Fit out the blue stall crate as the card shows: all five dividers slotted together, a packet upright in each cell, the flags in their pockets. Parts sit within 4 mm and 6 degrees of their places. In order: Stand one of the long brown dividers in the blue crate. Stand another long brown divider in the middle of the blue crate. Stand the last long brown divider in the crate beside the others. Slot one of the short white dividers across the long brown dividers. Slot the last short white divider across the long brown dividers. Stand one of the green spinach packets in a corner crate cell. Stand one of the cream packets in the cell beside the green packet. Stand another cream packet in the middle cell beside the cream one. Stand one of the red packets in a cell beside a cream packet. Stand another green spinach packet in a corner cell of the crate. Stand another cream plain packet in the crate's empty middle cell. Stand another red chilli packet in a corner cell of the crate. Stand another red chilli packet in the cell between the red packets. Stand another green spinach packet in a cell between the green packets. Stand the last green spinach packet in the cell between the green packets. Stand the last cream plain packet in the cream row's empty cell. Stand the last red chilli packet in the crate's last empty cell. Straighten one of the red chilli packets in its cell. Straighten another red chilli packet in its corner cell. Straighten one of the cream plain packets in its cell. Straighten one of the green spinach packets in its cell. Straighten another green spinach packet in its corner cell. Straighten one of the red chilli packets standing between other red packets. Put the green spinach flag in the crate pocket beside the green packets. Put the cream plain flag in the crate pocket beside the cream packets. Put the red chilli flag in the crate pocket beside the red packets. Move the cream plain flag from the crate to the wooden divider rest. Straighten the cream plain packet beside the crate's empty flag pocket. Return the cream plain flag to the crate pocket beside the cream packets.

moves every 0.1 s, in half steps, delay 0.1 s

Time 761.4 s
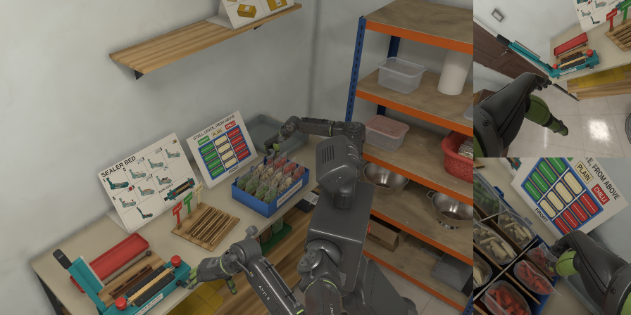C538 R524818665506600495410507544003t514537624i521556625m504554625r490540566l479539559e608757620 L469758433500600501594501465096t515512623i521394624m504394625r487393622l472396602e537733366

R496480501498504498500
R496488501497504496500
R496494501497504496500
R494496501497504496500
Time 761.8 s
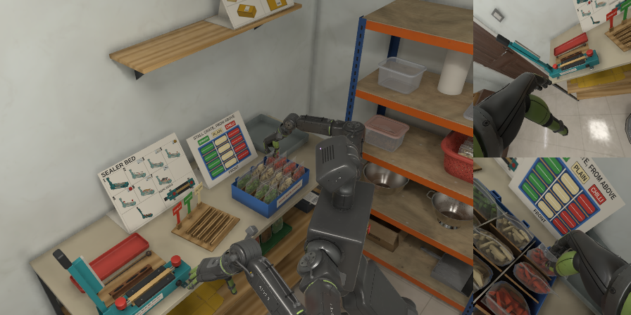C538 R524815665507599493412510546002t514537624i521556625m504554625r490540566l479539559e607756621 L469758433500600501594501465096t515512623i521394624m504394625r487393622l472396602e537733366

R496496501
R496496501500504498500
R498498500
R498504500
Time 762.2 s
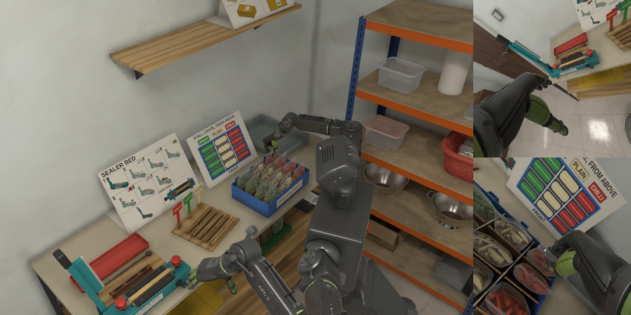C538 R523815666509599491413512548002t514538624i521556625m504554625r490540566l479539559e605756621 L469758433500600501594501465096t515512623i521394624m504394625r487393622l472396602e537733366

R500512500
R500516498
R500510498
hold
